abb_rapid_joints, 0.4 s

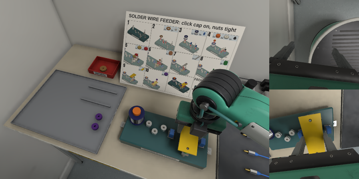R joints 73 63 -78 122 -99 91 -116, 475 -295 966, 0 0 -100, -10 -99 0, 51. L joints -32 8 -10 85 0 -43 1, 185 246 433, 16 -1 -99, -20 -98 -2, 110. Torso joints 666. Camera 262 -185 1434, 58 16 -80, 22 -97 -3
T_ROB_R: MoveAbsJ [73.1,63.1,-78.5,122.1,-98.6,90.8,-116.0], vmax, fine, tool0;
T_ROB_R: g_MoveTo 50.7;
T_ROB_L: MoveAbsJ [-32.1,8.3,-10.0,85.4,0.2,-43.4,1.3], vmax, fine, tool0;
T_ROB_L: g_MoveTo 110.0;
Set_torso [666.1];

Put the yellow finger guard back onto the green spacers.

T_ROB_R: MoveAbsJ [72.1,63.0,-79.0,121.8,-99.7,89.8,-116.2], vmax, fine, tool0;
T_ROB_R: g_MoveTo 40.7;
